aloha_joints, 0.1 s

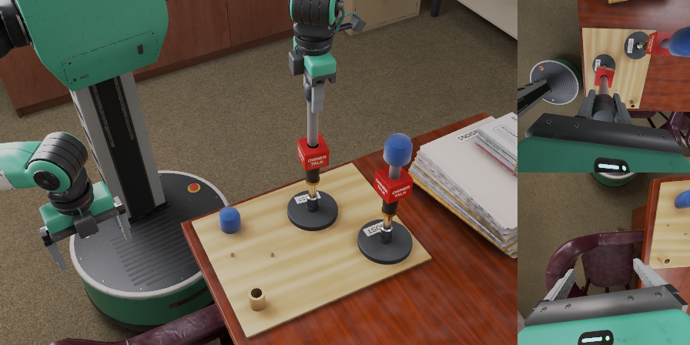R joints 83 39 -73 89 -96 102 -131, 651 -225 247, 0 0 -100, 0 100 0, 110. L joints 113 45 -103 93 106 -93 -58, 618 265 339, 0 0 -100, 97 -26 0, 33. Torso joints 616. Camera 1372 -248 1036, -64 32 -70, 50 86 -6
[1.966, 0.791, -1.790, 1.626, 1.850, -1.618, -1.021, 0.30, 1.441, 0.675, -1.268, 1.557, -1.682, 1.782, -2.288, 1.00, 0.616]

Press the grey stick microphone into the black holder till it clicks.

[1.952, 0.793, -1.791, 1.631, 1.839, -1.606, -1.018, 0.00, 1.441, 0.675, -1.268, 1.557, -1.682, 1.782, -2.288, 1.00, 0.616]
